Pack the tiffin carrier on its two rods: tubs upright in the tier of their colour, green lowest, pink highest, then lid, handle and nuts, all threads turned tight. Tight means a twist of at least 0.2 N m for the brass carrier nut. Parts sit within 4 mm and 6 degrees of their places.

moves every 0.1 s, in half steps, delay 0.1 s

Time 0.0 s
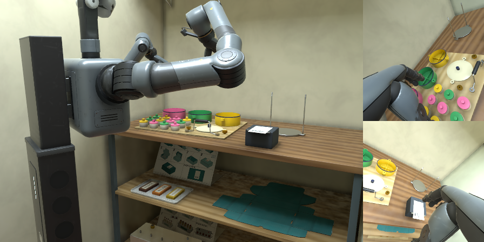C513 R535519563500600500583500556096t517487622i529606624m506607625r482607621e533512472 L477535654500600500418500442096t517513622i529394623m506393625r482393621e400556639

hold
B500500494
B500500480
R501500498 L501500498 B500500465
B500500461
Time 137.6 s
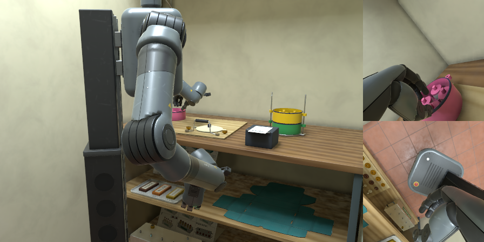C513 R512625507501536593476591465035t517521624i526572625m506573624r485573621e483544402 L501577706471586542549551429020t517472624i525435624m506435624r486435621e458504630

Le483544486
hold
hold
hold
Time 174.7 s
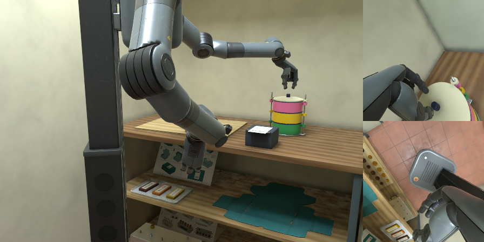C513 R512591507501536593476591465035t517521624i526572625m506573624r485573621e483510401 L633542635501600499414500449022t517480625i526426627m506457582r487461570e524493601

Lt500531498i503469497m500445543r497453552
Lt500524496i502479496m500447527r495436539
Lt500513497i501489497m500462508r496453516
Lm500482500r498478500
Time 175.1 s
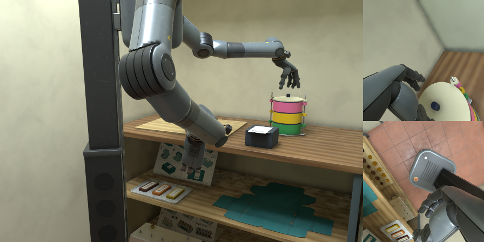C513 R512591507501536593476591465035t517521624i526572625m506573624r485573621e483510401 L633542635501600499414500449095t517511622i529397625m506401625r483404623e524493601

Lr499489498
hold
hold
hold
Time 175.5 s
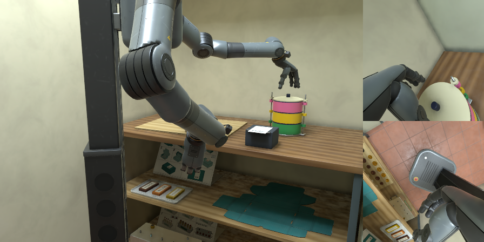C513 R512591507501536593476591465035t517521624i526572625m506573624r485573621e483510401 L633542635501600499414500449096t517513622i529397625m506393625r482394621e524493601

L479498478504496498500t500489502i500503500m500505500r500504500
L454496457506490495500t500483502i499508500m500510500r501510500
L427502455507486493500t500483502i499510500m500511500r501511500
L409508463508484491500t500487500m500511500r501511500
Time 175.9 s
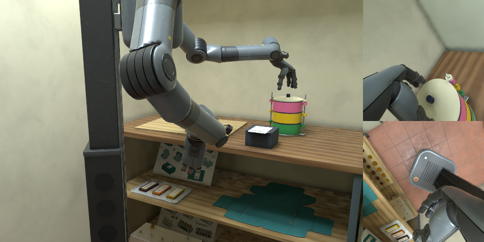C513 R512591507501536593476591465035t517521624i526572625m506573624r485573621e483510401 L622542627505600505418507443074t517496624i528408625m506403625r483404621e512502604

L399520475507484493500t500488500i499507499m500511500r501511500
L398530486507484493500t500487500i499510500m500511500r501511500
L400534495507484493500t500487500i499510500m500512500r501511500
L400536498507484493500i499511500m500512500r501511500
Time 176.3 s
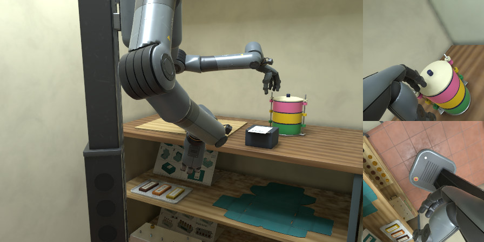C513 R512591507500536593476591465035t517521624i526572625m506573624r485573621e483510401 L600547625511599512426516434047t517481624i527419625m506418625r484418621e489512605

L397536498507484493500t500498500i499511500m500512500r501512500e399518492
L399534496506484495500t500498500i500505500m500506500r500505500e401510489
L399534499506486495500i500505500m500505500r500505499e403508483
L399536499507486493500t500497499i500503499m500501499e403506475
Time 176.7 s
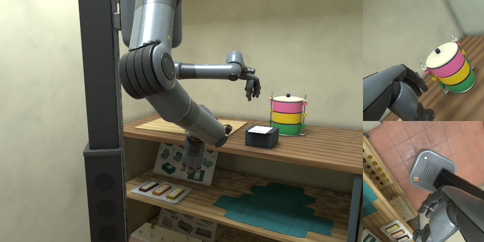C513 R512591507500536593476591465035t517521624i526572625m506573624r485573621e483510402 L580554624514597518434522428036t517479624i526426625m506426625r485426621e467515602

L402534499507484493500t500499500i500503500m500502500e407500473
L400536498507484493500t500497499i500503499m500502499r500501500e410494468
L400536498507484493500t501492498i500505499m500503499e411490464
L400536498509484494500t500501500i500499500m500501500e415484462
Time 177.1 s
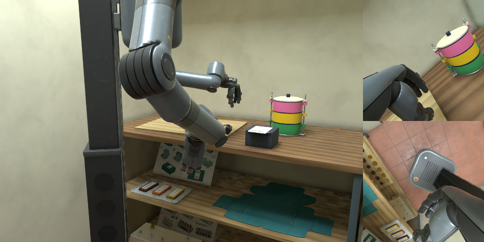C513 R512591507501536593476591465035t517521624i526572625m506573624r485573621e483510402 L556562624517595526446532422026t517473622i525432624m506430624r485428621e447514595

L400536498509486494500t500503501e420480461
L400534498508486491500i500497501e425476461
L402534499508484491500e430474460
L406536499507486493500e441474462
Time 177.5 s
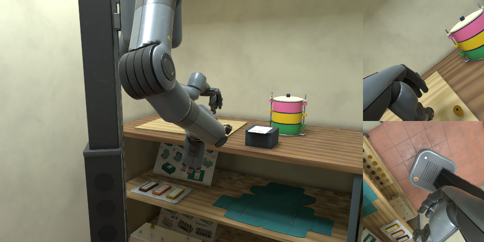C513 R512591507501536593476591465035t517521624i526572625m506573624r485573621e483510401 L534569624520592535456540419032t517478624i526429625m506429625r485428621e430509586

L426536498506488495500e460480470
L448534498504492498500
L476522500501496498500
hold
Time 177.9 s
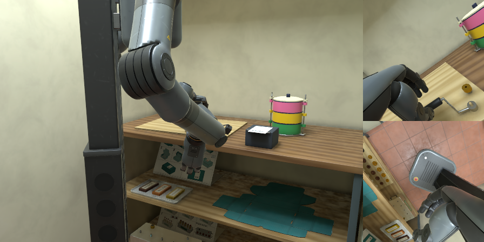C513 R512591507501536593476591465035t517521624i526572625m506573624r485573621e483510402 L525575623520590538461543418032t517478624i526429625m506429625r485428621e424506581

L500502500
hold
hold
hold
L503514509
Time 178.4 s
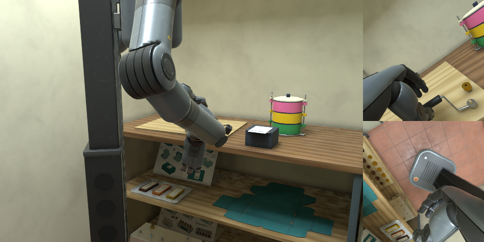C513 R512591507501536593476591465035t517521624i526572625m506573624r485573621e483510402 L525575623520590538461543418032t517478624i526429625m506429625r485428621e424506581

L506530516
L508534517
L509532516
L508532513
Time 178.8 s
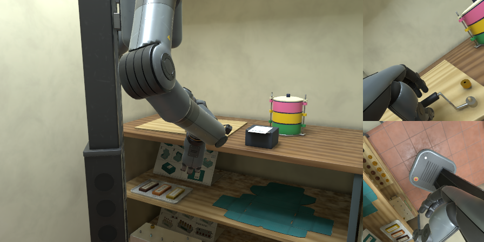C513 R512591507501536593476591465035t517521624i526572625m506573624r485573621e483510402 L526581627520590538461543418032t517478624i526429625m506429625r485428621e428509582

L505526511
L503514507
L502504501
hold
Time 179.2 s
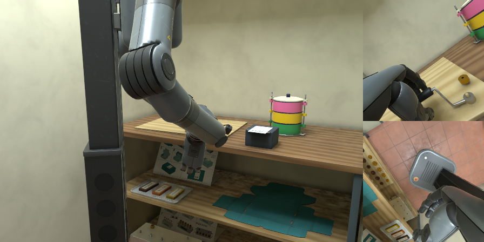C513 R512591507501536593476591465035t517521624i526572625m506573624r485573621e483510402 L527586629520590538461543418032t517478624i526429625m506429625r485428621e430510583

hold
L500500500t500496500i500504500m500503500r500502500
Lt500494500i499506500m500505500r500504500
L500502500i499506500m500505500r500504500
Lt500495500i499506500m500505500r500504500
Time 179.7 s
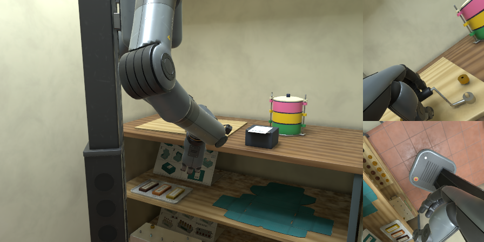C513 R512591507501536593476591465035t517521624i526572625m506573624r485573621e483510402 L527586629520590538461543418024t517473624i525433625m506433625r485431621e430510583

Lt500496500i499506500m500505500r500504500
Lt500496500i499506500m500505500r500504500
Lt500495500i499507500m500505500r500504500
Lt500495500i499507500m500505500r500504500
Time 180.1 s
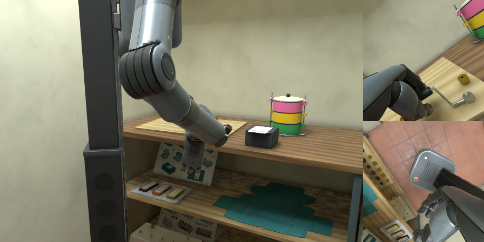C513 R512591507501536593476591465035t517521624i526572625m506573624r485573621e483510402 L527586628520590538461543418013t517468624i525440625m506439625r486436621e430510583

Lt500495500i499507499m500505500r500504500
Lt500495500m500505500r500504500
L500494500t500495500m500505500r500504500
L500470500t500495500m500505500r500504500
